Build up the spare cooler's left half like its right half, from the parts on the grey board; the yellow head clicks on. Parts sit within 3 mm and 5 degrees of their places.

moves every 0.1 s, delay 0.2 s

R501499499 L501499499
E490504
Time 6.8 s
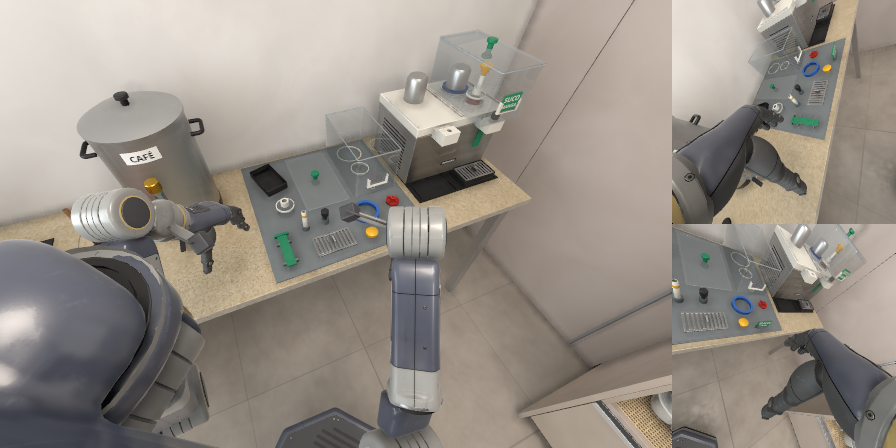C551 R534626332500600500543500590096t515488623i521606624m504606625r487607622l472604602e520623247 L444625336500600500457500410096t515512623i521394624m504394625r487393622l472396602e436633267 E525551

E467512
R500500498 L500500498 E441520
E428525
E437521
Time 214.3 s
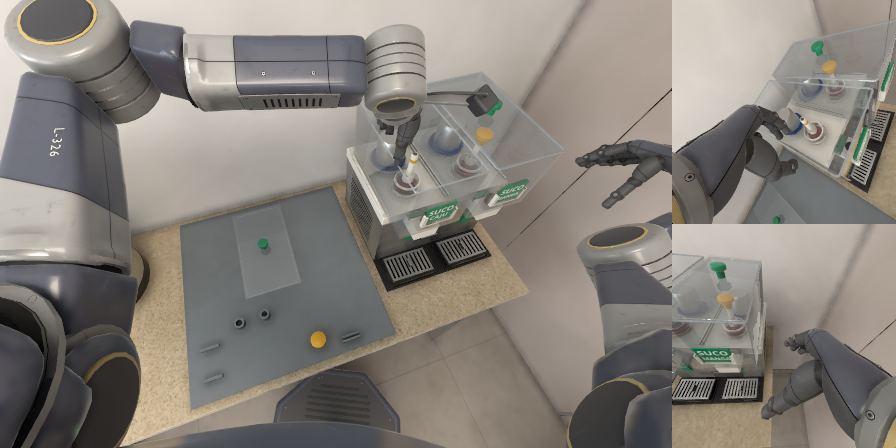C557 R636618349450587502504500600096t515488623i521606624m504606625r487607622l472604602e597591288 L529596348506600501466503406046t515483625i524423626m507422625r490460566l479461559e437540321 E506557

L471527459499519500500e461514489
L473532461499519501500
L475535463499519501500
L477538466499518501500e473522489
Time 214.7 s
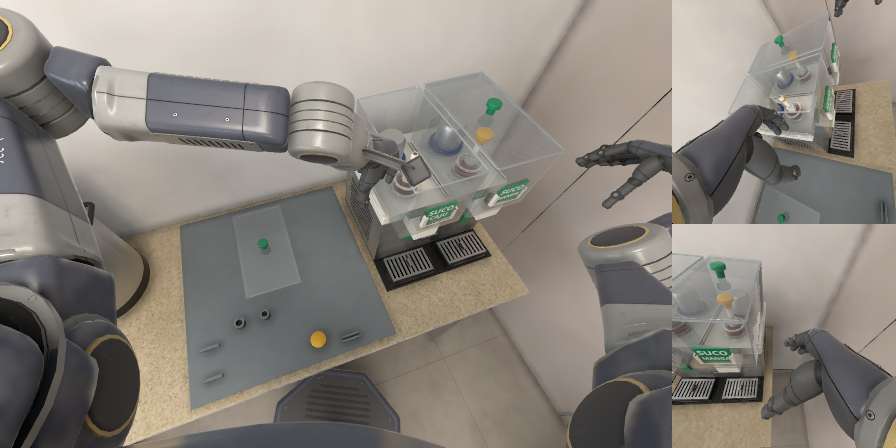C557 R636618349450587502504500600096t515488623i521606624m504606625r487607622l472604602e597591288 L516604330505600499441502419059t515490624i524416626m507415625r490460566l479461559e419543317 E506557

L479541468499518501500e475522488
L480543470499519501500e480520488
L481545472499519501500e483520489
Re500497501 L482546473499518500500e486519490
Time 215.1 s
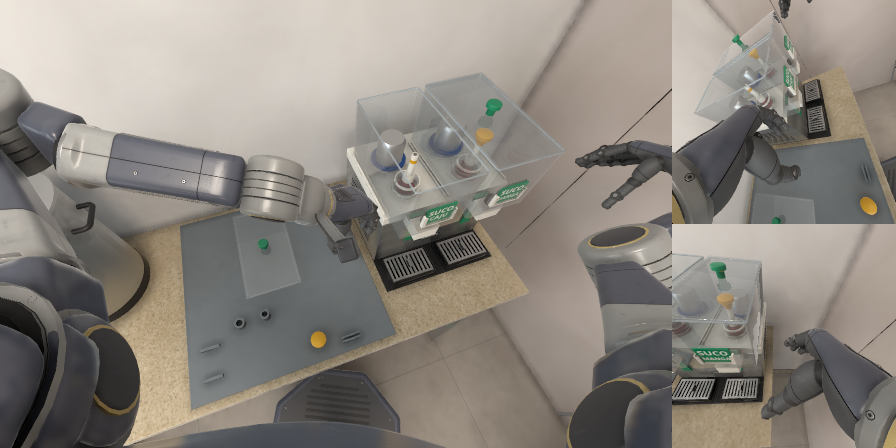C557 R637618349450587502504500600096t515488623i521606624m504606625r487607622l472604602e597591288 L506621315503600497421500439059t515490624i524416626m507415625r490460566l479461559e407553312 E506557

L482547474499518500500
L483547476500518501500
L485549478500518501500
L486550479500519501500
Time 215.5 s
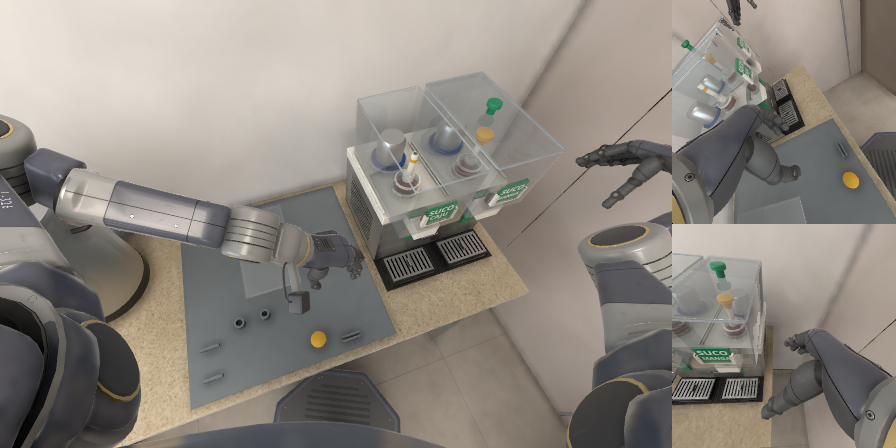C557 R636618349450587502504500600096t515488623i521606624m504606625r487607622l472604602e597591288 L498641304501600495407499464059t515490624i524416626m507415625r490460566l479461559e400562308 E506557

L486550480500519501500
L488544483499516501500
L492533488499512501500
L494525491500509500500
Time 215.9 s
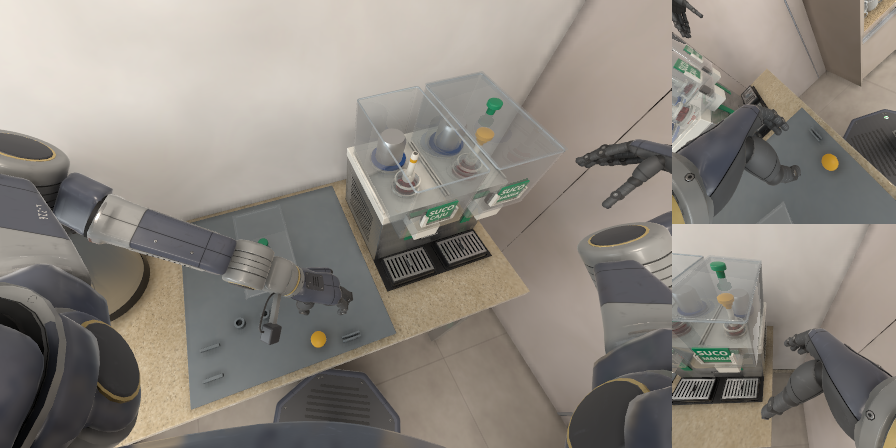C557 R637618349450587502504500600096t515488623i521606624m504606625r487607622l472604602e597591288 L492663295498600496400498492059t515490624i524416626m507415625r490460566l479461559e403569309 E506557

L495523492500508500500
L495524492500508500500e507517500
L495526493500508501500e498525492
L496528494500507500500e497527490
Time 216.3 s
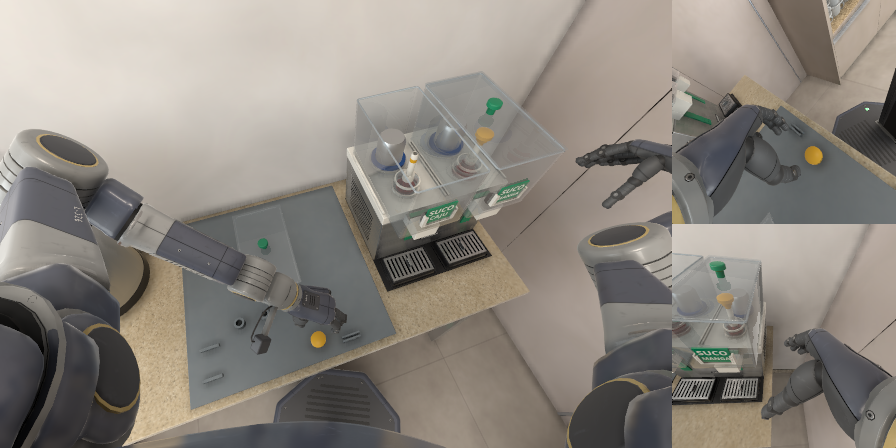C557 R636618349450587502504500600096t515488623i521606624m504606625r487607622l472604602e597591288 L489677290497600495400497508059t515490624i524416626m507415625r490460566l479461559e410572313 E506557

L497525495500507500500e502523493
L498518496500505500500e503515496
L499510497
hold
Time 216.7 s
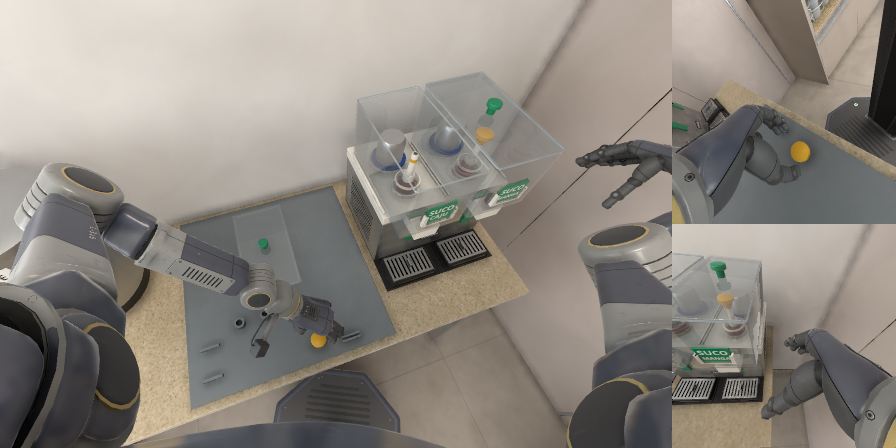C557 R637618349450587502504500600096t515488623i521606624m504606625r487607622l472604602e597591288 L487688288495600495402496519059t515490624i524416626m507415625r490460566l479461559e409584309 E506557

hold
hold
hold
hold
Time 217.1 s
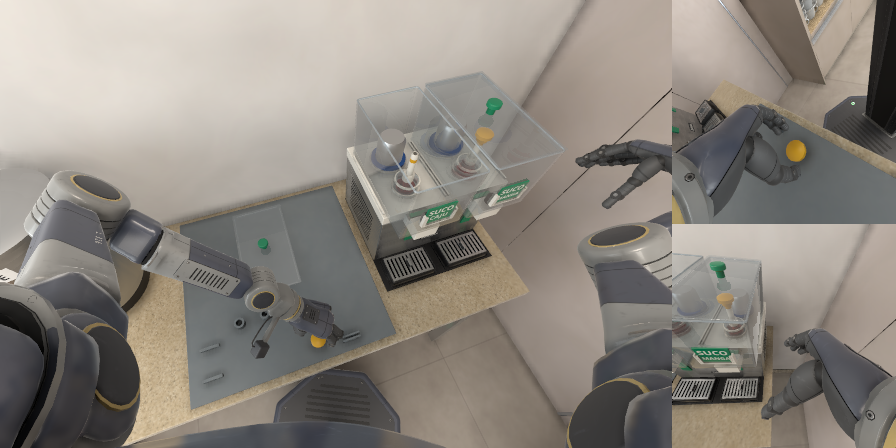C557 R636618349450587502504500600096t515488623i521606624m504606625r487607622l472604602e597591288 L487691288495600495402496521059t515490624i524416626m507415625r490460566l479461559e409586308 E506557

L500500499
hold
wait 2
L501502498e499505497
L501506499e497510493
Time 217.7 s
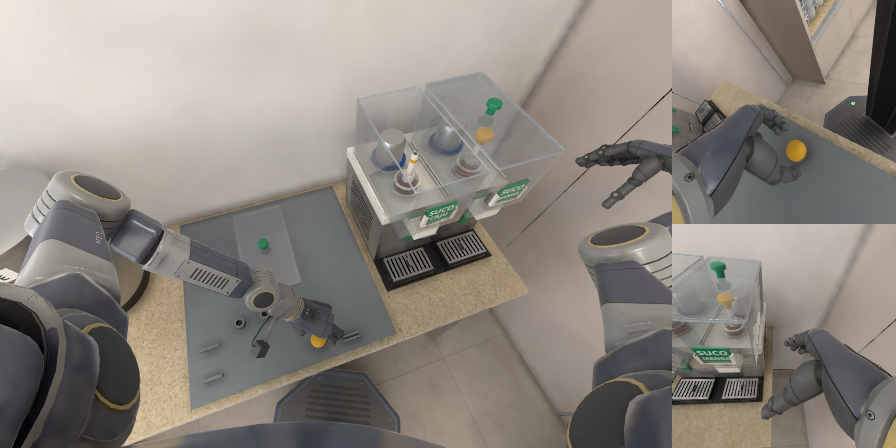C557 R636618349450587502504500600096t515488623i521606624m504606625r487607622l472604602e597591288 L487691288495600495402496521059t515490624i524416626m507415625r490460566l479461559e409586308 E506557

L501510499501500500500e496516489
L501514499e495520485
L501516499e495522483
L500514499e496521482
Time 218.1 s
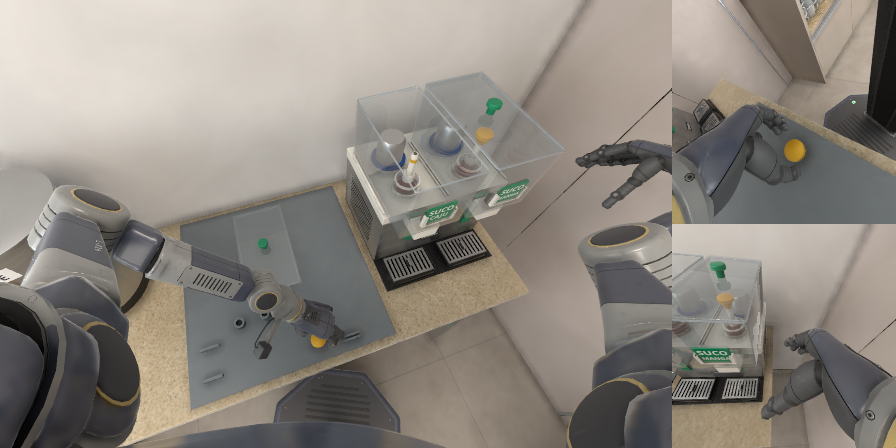C557 R636618349450587502504500600096t515488623i521606624m504606625r487607622l472604602e597591288 L488695288495600496402496521059t515490624i524416626m507415625r490460566l479461559e408590306 E506557

L500510498e496516485
L500507499e498511489
Le499506494
hold
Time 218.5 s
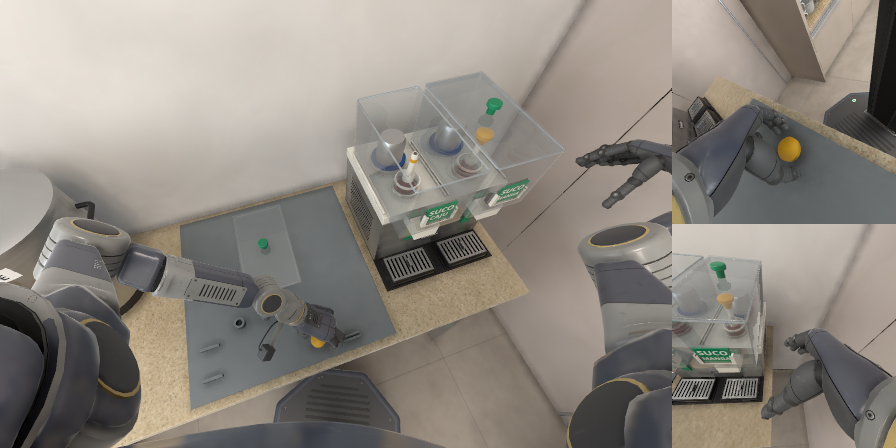C557 R637618349450587502504500600096t515488623i521606624m504606625r487607622l472604602e597591288 L488700288495600496402496521059t515490624i524416626m507415625r490460566l479461559e406598298 E506557

hold
Lt500494500i500503500m500504500
Lt500493500i500504500m500505500
Li500504500m500505500
Lt500496500i500505500m500505500
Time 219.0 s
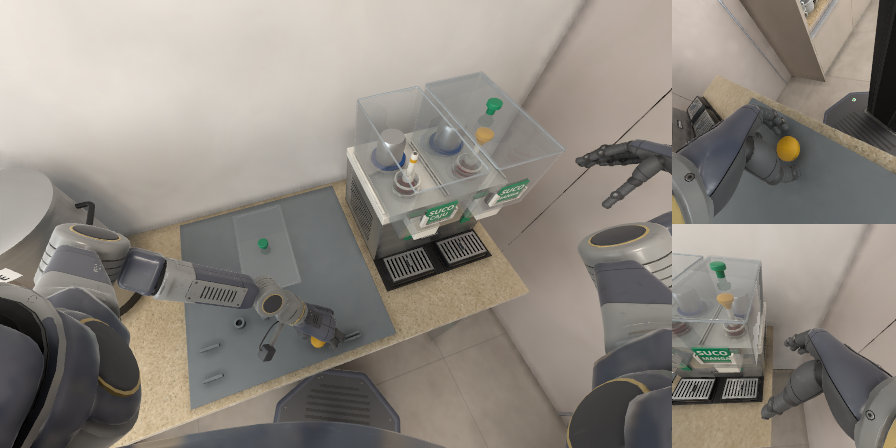C557 R636618349450587502504500600096t515488623i521606624m504606625r487607622l472604602e597591288 L488701288495600496402496521058t515489624i524417626m507416625r490460566l479461559e406600297 E506557

Lt500496500i500506500m500505500
Li500506500m500505500
Lt500496500i500507500m500505500
Lt500496500i500507500m500505500
